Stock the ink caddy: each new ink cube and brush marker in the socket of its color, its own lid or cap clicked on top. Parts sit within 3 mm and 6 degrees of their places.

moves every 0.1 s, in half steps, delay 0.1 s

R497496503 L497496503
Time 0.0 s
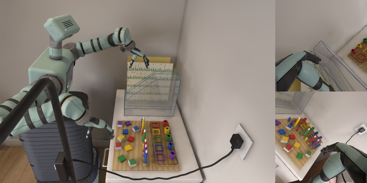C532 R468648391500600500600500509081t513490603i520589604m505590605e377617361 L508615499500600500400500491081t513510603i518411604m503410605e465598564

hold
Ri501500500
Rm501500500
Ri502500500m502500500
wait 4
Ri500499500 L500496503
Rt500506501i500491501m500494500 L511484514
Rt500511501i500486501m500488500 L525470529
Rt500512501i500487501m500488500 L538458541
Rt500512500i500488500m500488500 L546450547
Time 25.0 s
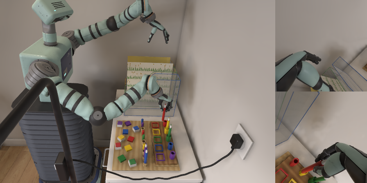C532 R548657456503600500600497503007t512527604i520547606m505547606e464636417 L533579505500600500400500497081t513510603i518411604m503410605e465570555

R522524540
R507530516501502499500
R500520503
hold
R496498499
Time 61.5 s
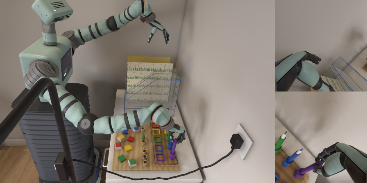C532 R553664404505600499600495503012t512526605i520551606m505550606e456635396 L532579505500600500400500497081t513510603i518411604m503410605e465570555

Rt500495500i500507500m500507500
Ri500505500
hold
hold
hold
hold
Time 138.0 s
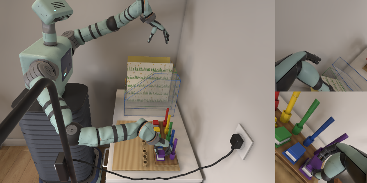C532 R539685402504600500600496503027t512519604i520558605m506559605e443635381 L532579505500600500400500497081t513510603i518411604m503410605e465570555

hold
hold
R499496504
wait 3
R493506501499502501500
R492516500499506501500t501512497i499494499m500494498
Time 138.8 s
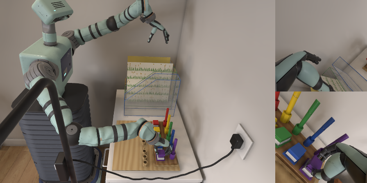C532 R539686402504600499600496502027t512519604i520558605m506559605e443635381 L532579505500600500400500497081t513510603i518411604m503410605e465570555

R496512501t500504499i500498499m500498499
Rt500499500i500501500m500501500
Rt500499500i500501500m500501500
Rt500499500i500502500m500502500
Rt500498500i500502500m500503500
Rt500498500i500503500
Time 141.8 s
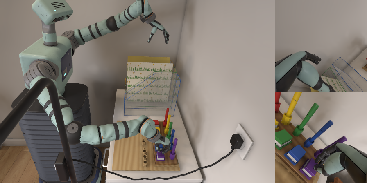C532 R539685403500600500600500503001t513532604i520546605m505546605e444634382 L532579505500600500400500497081t513510603i518411604m503410605e465570555

R497534500t500500501i501502500m500502500
R497534500t500499501i501504501
R501528499
R504506499t501495502i501504502m500502501
R504484504
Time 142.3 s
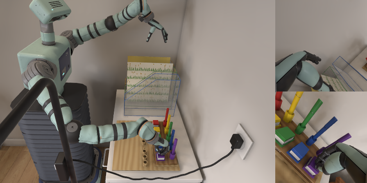C532 R538686403500600500600500503000t512536603i520544604m505546604e445635383 L531579506501600500400501497081t513510603i518411604m503410605e466570554

R501474521t501495502i501504502m500501501e504486496
R494470542i500501500
R488476562t500500499i500499499
R489492569t500502499
R495516547i500499500
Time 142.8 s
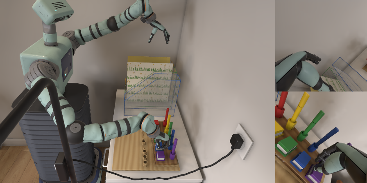C532 R538682414500600500600500503004t513531605i520547605m505547605e447634384 L532579505500600500400500497081t513510603i518411604m503410605e465569555

R500532520
R501536504
R497534500
R497536500
R499530499
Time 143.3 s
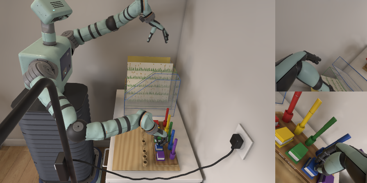C532 R538686418501600500600499503002t512532604i520546605m505546605e448636387 L531578505501600500400501497081t513510603i518411604m503410605e466570555

R499508499i500502500
R499486504
R498476521
R495470541
R491478562i500499500
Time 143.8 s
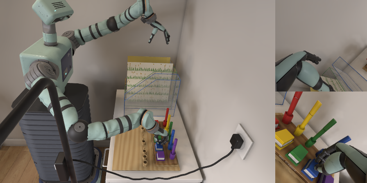C532 R539684421499600500600501503002t513532604i520547605m505547605e449636387 L534580504500600500400500497081t513510603i518411604m503410605e466570555

R494494568
R498516547
R500532520
R499536504
R496534499
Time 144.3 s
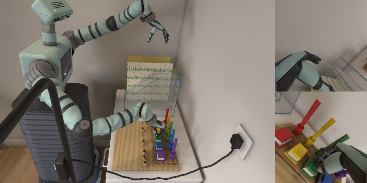C532 R538685432500600500600500503002t512532604i520546605m505546605e451639393 L532579505500600500400500497081t513510603i518411604m503410605e465569555

R496534499
R499530499
R499508499
R499486504t501499501
R498474521
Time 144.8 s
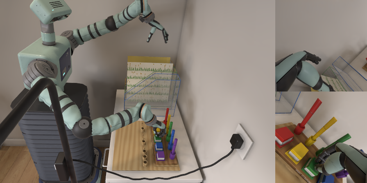C532 R538686432500600500600500503002t512533604i520546605m505547605e452639393 L532579505500600500400500497081t513510603i518411604m503410605e466570554

R492470541
R489480561
R491494568
R497516545
R501532518e504508518
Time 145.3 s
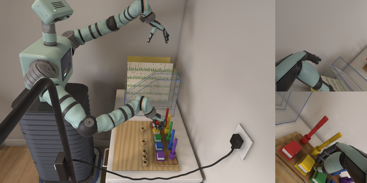C532 R537683446500600500600500503003t513532605i520546605m505547605e455640400 L532579505500600500400500497081t513510603i518411604m503410605e465569555

R500536506
R496534499t500501499
R497536497
R500530497
R500508497m500499500
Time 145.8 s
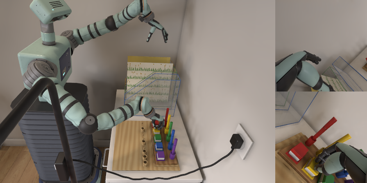C532 R537686447501600500600499503003t512532604i520547605m505547605e455640401 L531578505501600500400501497081t513510603i518411604m503410605e466570555

R497486503t501502500
R497474520t501506498i499497499m500497499
R495470541t501511496i499495498m500495497
R491480562t500499500i500501500m500501500
R492494569t500496502
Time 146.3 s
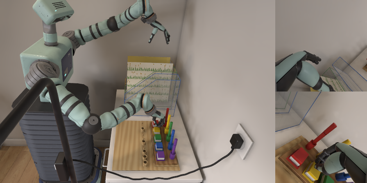C532 R538682453500600500600500503000t513537603i519544604m505544604e458640405 L533579505500600500400500497081t513510603i518411604m503410605e465569555

R495516547
R498534518
R500538503t500499500
R497534497
R497536497
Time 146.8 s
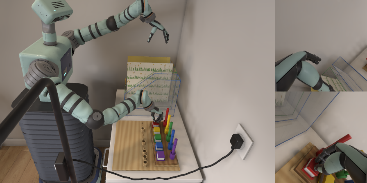C532 R537686462500600500600500503002t512532604i520547605m505547605e459642411 L532579505500600500400500497081t513510603i518411604m503410605e465569555

R500530497
R500514497t501504499i500499500m500499500
R499496499t502510497i499496499m500496498
R499480499t502516494i499493498m500493497e506490492
R496468499e506484492
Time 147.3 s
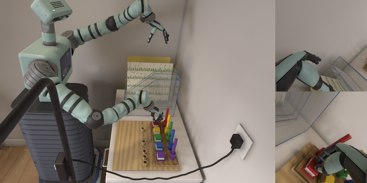C532 R538685462499600500600501503000t513537603i519545605m505545604e459641410 L533580505500600500400500497081t513510603i518411604m503410605e466570554

R494472500t500494502i501501501m500502502
Ri500502501
hold
R499498501
R500494500m500501500
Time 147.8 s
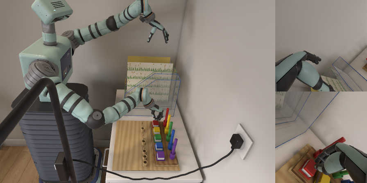C532 R537681461500600500600500503001t513533604i520547605m505546605e459640409 L532579505500600500400500497081t513510603i518411604m503410605e465569555

R501472501500500497500
R506446503502500493500
R511426503502500484500
R521418505500500475500
R530426505500500460500
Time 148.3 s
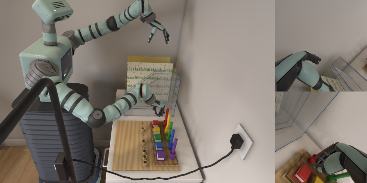C532 R540669462509600501600491503002t513532604i520547606m505547605e461636408 L532579505500600500400500497081t513510603i518411604m503410605e465569555

R534444506501500452500
R534464506501500452500
R532482505501500458500
R525496503502500467500
R516502504502500479500
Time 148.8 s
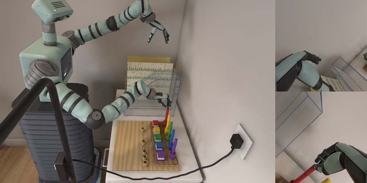C532 R551658463547588501588453502002t513532604i520547606m505547605e459639407 L533579505500600500400500497081t513510603i518411604m503410605e465569555

R506502503
hold
hold
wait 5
Ri501501500
Rt512503500i502510502m500506502
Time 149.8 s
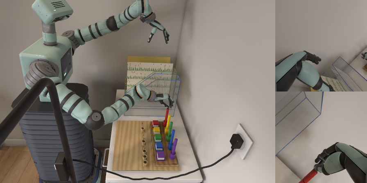C532 R553659463553585502585447502002t513533604i520547606m505547605e459640408 L532579505500600500400500497081t513510603i518411604m503410605e465569555

Rt531517492i504541498m501525505
Rt539531479i505557488m500558497
Rt528541467i503559474m498568483
R497496500t507539465i498536478m497553477
Rt496526476i497517486m498526482
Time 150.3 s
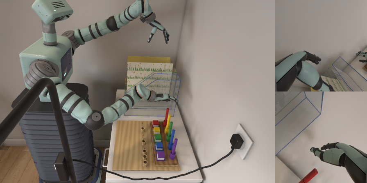C532 R553659463553585502585447502032t557567580i525610591m505611601e459640408 L533579505500600500400500497081t513510603i518411604m503410605e465569555

Rt494513488i498506494m499510491
Rt494506496m500504495
R500502500t494503500
R510524502t496502500e504498507
R518546502499498499500
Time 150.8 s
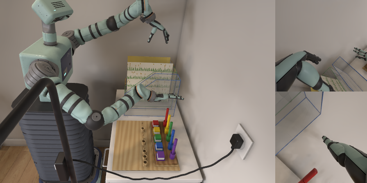C532 R553659463553585502585447502025t549587562i523621582m504628586e459640408 L532579505500600500400500497081t513510603i518411604m503410605e465569555

R524562502
R523570503
R513560502
R503544500t501500500
R497536497
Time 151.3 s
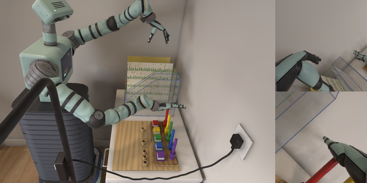C532 R559676463553585502585447503025t547587562i523621581m504629585e459643414 L533579505500600500400500497081t513510603i518411604m503410605e465570555

R497536494
R500538494
R503530494t499500500
R504508496e499502496
R504484493e500496486
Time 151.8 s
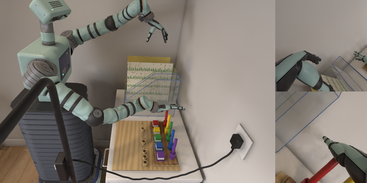C532 R558678464551586501586449504025t548587562i523621581m504629585e459643415 L531579506500600500400500497081t513510603i518411604m503410605e466570554

R503472477e497494475
R496468459t498501500e492490463
R492476441e488488456
R495494432t501500500e488490459
R498518455501500499500t501500500e490502481
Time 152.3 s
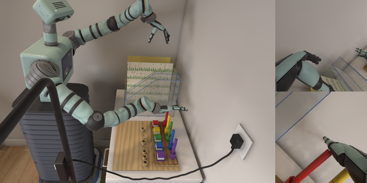C532 R559673453553585501585447503024t546588562i523621581m504629585e457641405 L532579505500600500400500497081t513510603i518411604m503410605e465569555

R500536480e494512506
R501538496t499500500e497514514
R499538499
R499538496
R503532494
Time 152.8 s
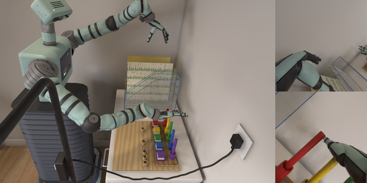C532 R559678449553585502585447503025t546587562i523621581m504629585e457641405 L531578506501600500400501497081t513510603i518411604m503410605e466570555

R506508497
R504486496
R503474477
R498468460
R492476441
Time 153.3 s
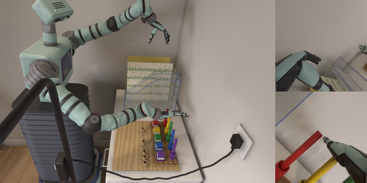C532 R560675445552585502585448503025t547587562i523621581m504629585e456640401 L534580505500600500400500497081t513510603i518411604m503410605e466570555

R494494433t501500500e489484466
R496518456t500500501e493496487
R502536482
R503540494t499500500
R499538499
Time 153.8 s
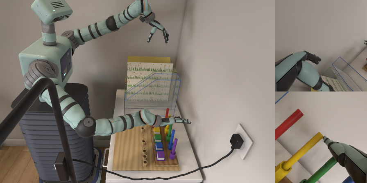C532 R560677434554584502584446503025t547587563i523621581m504629585e453639397 L532579505500600500400500497081t513510603i518411604m503410605e465569555

R497538497
R501532496
R506508497
R506484494
R505474479
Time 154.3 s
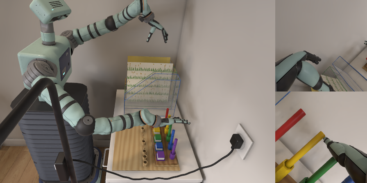C532 R559677434552586502586448503025t547587562i523621581m504629585e454638396 L532579505500600500400500497081t513510603i518411604m503410605e466570554

R499470462
R494476442
R494492436t501500500e492482474
R498518458t500501500e497498494
R502536482e498516513
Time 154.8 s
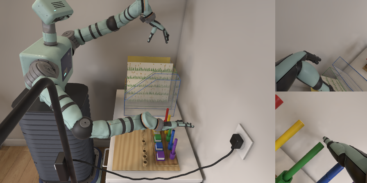C532 R560674421553585502585447503025t548587562i523621581m504629585e451635389 L532579505501600500400501497081t513510603i518411604m503410605e465570555

R500540494e500524520
R499538499t501500500e500524520
R497538497t499500500e500524517
R500532497t499500500
R504508499
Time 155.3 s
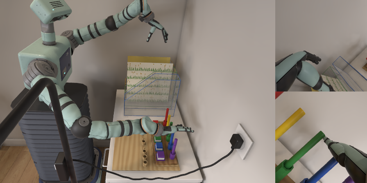C532 R559678420552585502585448503025t548587562i523621581m504629585e451635391 L531578506501600500400501497081t513510603i518411604m503410605e466570554

R506484494t499500500
R505474479
R499468462t501500500
R494476445t501500500
R494492436
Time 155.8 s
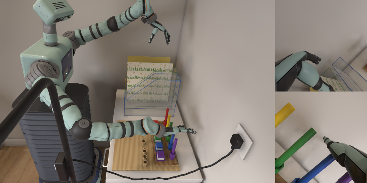C532 R561674413553585502585447503025t548587562i523621581m504629585e449631385 L533579505500600500400500497081t513510603i518411604m503410605e465569555

R498518458
R502536482t501500500
R503540494
R499538499t499500500
R499538499t498501500
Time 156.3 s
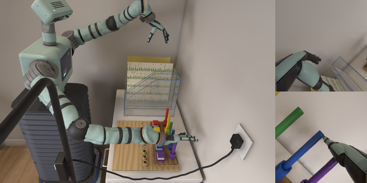C532 R561678405553584502584447503025t548587562i523621581m504629585e449633386 L532579505500600500400500497081t513510603i518411604m503410605e465569555

R503532497t497501500
R506504497t496501500
R504480499t499500500
R504478501t501499500
hold
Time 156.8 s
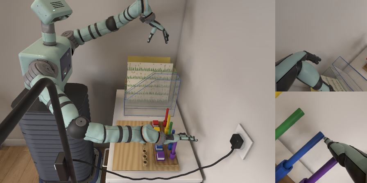C532 R561677405551586501586449503024t545588562i523621581m504629585e449631385 L533580505500600500400500497081t513510603i518411604m503410605e466570554

hold
hold
R496494504
Rt500501500
R483484508e492490486
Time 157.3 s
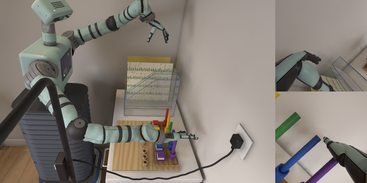C532 R560675405553585502585447503025t546587562i523621581m504629585e449631384 L532579505500600500400500497081t513510603i518411604m503410605e465570555

R452458519e471480461
R428444526500502500500e457478450
R413444531t500499500e453478451
R408448534t501499500
R409450533t501500500
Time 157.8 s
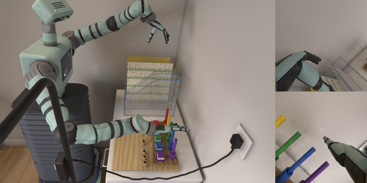C532 R544664411553584501584447502024t546588562i523621581m504629585e436626372 L532579505500600500400500497081t513510603i518411604m503410605e465570555

R419456529
R435464525
R457476516
hold
R494496503
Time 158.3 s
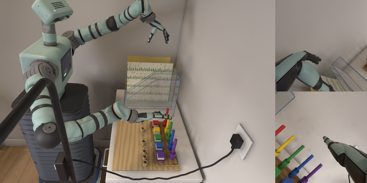C532 R528655417553585501585447502025t547587562i523621581m504629585e429622366 L532579505500600500400500497081t513510603i518411604m503410605e465570555

R497498503
hold
hold
hold
hold
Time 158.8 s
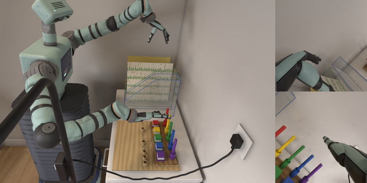C532 R527655417553585501585447502025t547587562i523621581m504629585e429621366 L532579505500600500400500497081t513510603i518411604m503410605e465570555

hold
hold
hold
hold
hold
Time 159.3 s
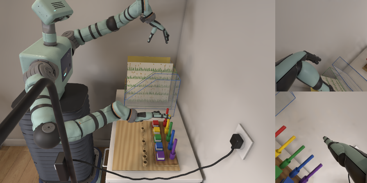C532 R527655417553585501585447502025t547587562i523621581m504629585e429621366 L532579505500600500400500497081t513510603i518411604m503410605e465570555

done
